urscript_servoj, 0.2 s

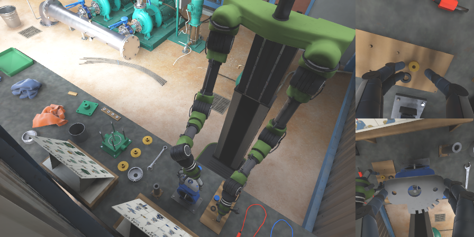R joints -16 25 82 39 -93 112, 593 0 1064, 0 2 -100, 1 -100 -2, 113, tips 0 -64 146, 12 65 147, -12 66 147. L joints -4 7 73 -16 -42 -155, 561 205 855, 0 0 -100, 98 21 0, 39, tips 0 29 145, 12 -28 146, -12 -28 147. Torso joints 805. Base. Camera 1039 209 2207, -51 -35 -79, -61 79 3
servoj([-0.2776, 0.4349, 1.4337, 0.6867, -1.6216, 1.9624]) # right
rq_move(27) # right
set_thumb([0.000, -0.064, 0.146]) # right
set_index([0.012, 0.065, 0.147]) # right
set_middle([-0.012, 0.066, 0.147]) # right
servoj([-0.0781, 0.1159, 1.2715, -0.2820, -0.7267, -2.7093]) # left
rq_move(176) # left
set_thumb([0.000, 0.029, 0.145]) # left
set_index([0.012, -0.028, 0.146]) # left
set_middle([-0.012, -0.028, 0.147]) # left
set_torso([0.805])
set_base([0.000, 0.000, 0.0000])

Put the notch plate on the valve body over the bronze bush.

servoj([-0.2748, 0.4183, 1.3779, 0.6936, -1.5588, 1.9168]) # right
rq_move(57) # right
set_thumb([0.000, -0.034, 0.148]) # right
set_index([0.012, 0.037, 0.150]) # right
set_middle([-0.012, 0.044, 0.150]) # right
servoj([-0.0784, 0.1370, 1.1772, -0.3080, -0.6551, -2.6742]) # left
rq_move(175) # left
